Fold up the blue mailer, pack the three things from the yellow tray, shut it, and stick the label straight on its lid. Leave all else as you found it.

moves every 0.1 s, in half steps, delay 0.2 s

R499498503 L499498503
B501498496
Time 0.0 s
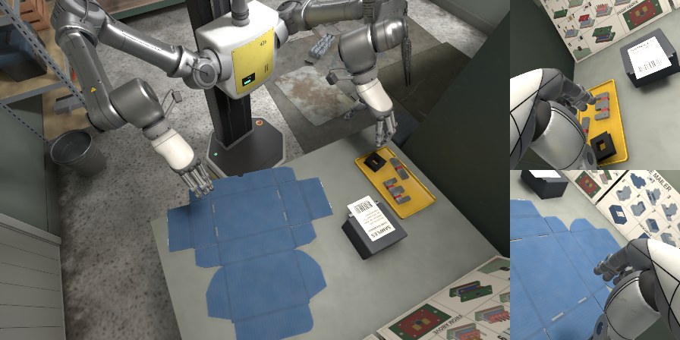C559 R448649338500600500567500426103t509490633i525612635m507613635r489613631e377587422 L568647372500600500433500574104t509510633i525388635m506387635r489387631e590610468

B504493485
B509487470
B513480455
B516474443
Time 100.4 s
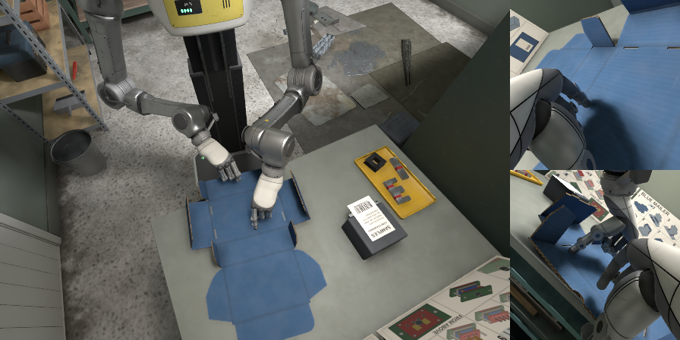C559 R468687357522594474562466430030t514519622i516583624m507547580r489543571e366657430 L493689329500600499531500595075t509511632i515388633m507453580r489456571e533653432

L500526504i503509503
Li503510503
Li503512503
Li503513503
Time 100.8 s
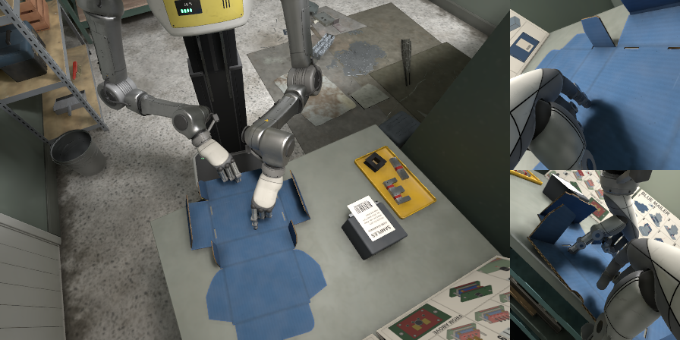C559 R469687356522594474562466430030t514519622i516583624m507547580r489543571e366657429 L493689328500600499531501595075t509512632i516389634m507453580r489456571e533653432

Li503514504
R501504493
R502512483499502498500
R505514475
R507510471
R507498474
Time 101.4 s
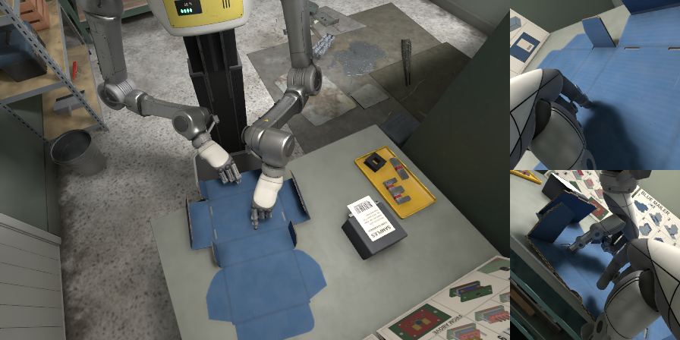C559 R469689354522594474562466429030t514519622i516583624m507547580r489543571e367657428 L493689328500600499531501595075t509512632i516389635m507453580r489456571e533653432

R504484482
R502474487
R504470486 Li503513503
R504470482
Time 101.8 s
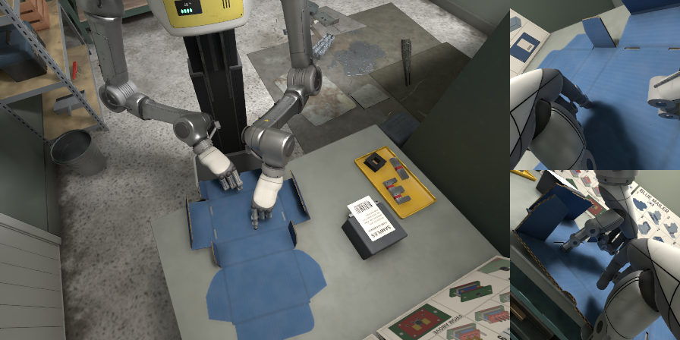C559 R470688350523594474562465429030t514518622i516583624m507547580r489543571e368657424 L493689328500600499531501595075t509512632i516389635m507453580r489456571e533653432

R504470482e496492463
R505470479e498490462 Li504513503
R505474475e504492464
R506476472t501504499
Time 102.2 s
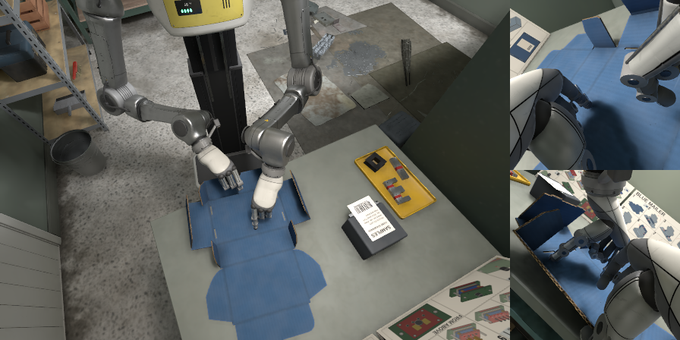C559 R471681346523594474561465429033t514515623i516583624m507547580r489543571e368656418 L493689328500600499531501595075t509512632i516389635m507453580r489456571e533653432

R506478469t501505499
R507482471t501506499
R507486474t501506499
R504492482t501507499
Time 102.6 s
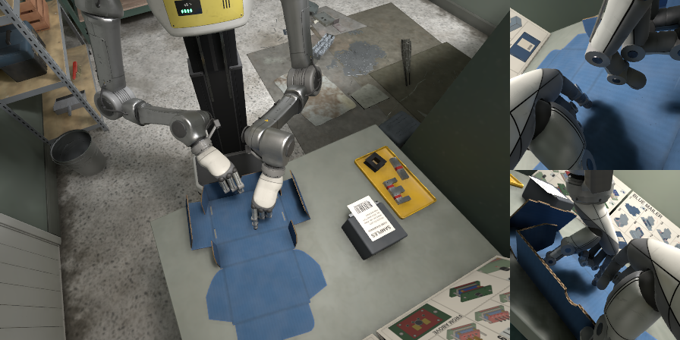C559 R472678341523594474561465429033t514515623i516583624m507547580r489543571e370654413 L493689328500600499531501595075t509512632i516389634m507453580r489456571e533653432

R502494490
Rt502508499
R501498497
hold
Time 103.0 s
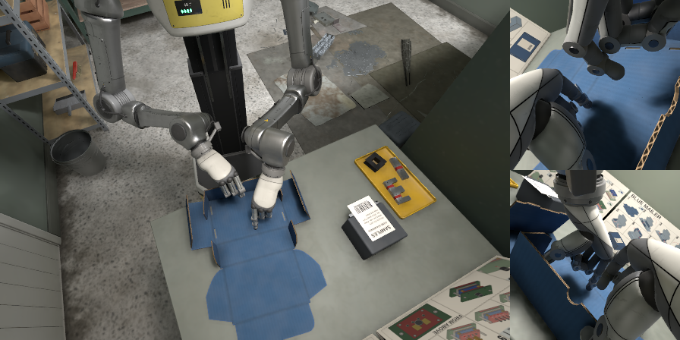C559 R473676338523594474561465429032t514516623i516583624m507547580r489543571e370654410 L493689328500600499531501595075t509512632i516389634m507453580r489456571e533653432

R499498503t502508498
R493488522
R489480531501496502500t500503500i500498500
R487478505498482508500t500498501i501494500
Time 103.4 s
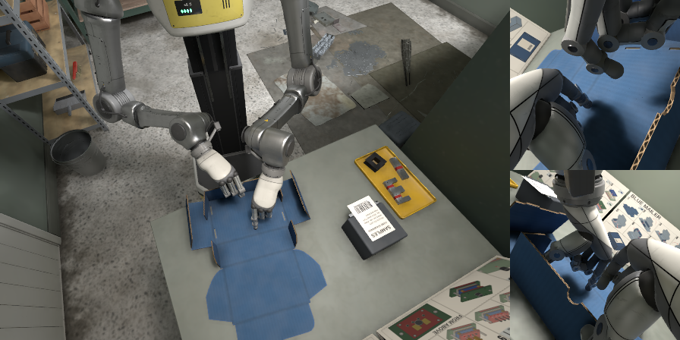C559 R472676340523594474561465429028t515520622i516583624m507547580r489543571e370654411 L493689328500600499531501595075t509512632i516389634m507453580r489456571e533653433

R485482463496468514500i501491500
R484488427494458519500i501490500 Li503513503
R483494412495452521500t500505499i500499499
R483498405495450521500t501515497i501492496m500500497r500500497
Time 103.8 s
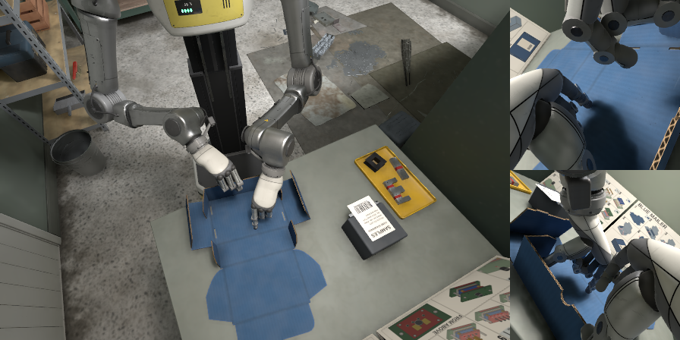C559 R470672338520595475573468440028t514517623i517576624m507547580r489543571e362645397 L493689328500600499531501595074t509512632i517389634m507453580r489456571e533653432

R483496405495450521500t502523495i503485493
R483494405495450521500t500499500i500500501m500500501r500500501
R483494405495452521500t499494502i499503504r500500502
R483494405495452521500t499494502
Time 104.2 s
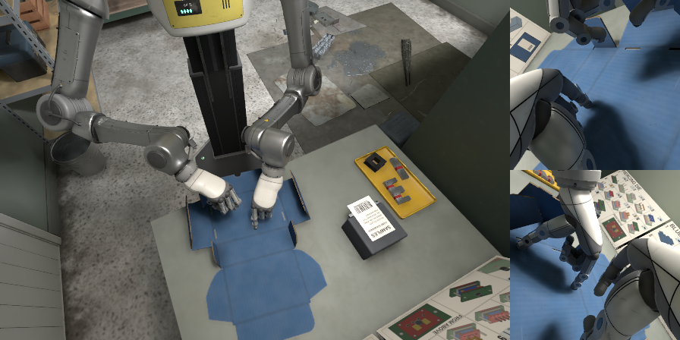C559 R467672319514596476593479471004t517534620i519563619m507547577r489543569e357619369 L493689328500600499531501595075t509512632i517390635m507453580r489456571e533653433

R482494407494454519500t500502501i499501501 Li502512503
R482492415493460517500t501510498i502491496m500500498r500500499
R487492428495466516500t500501500i500500499m499500500r500500501
R493494452498474513500t500502501i499502501
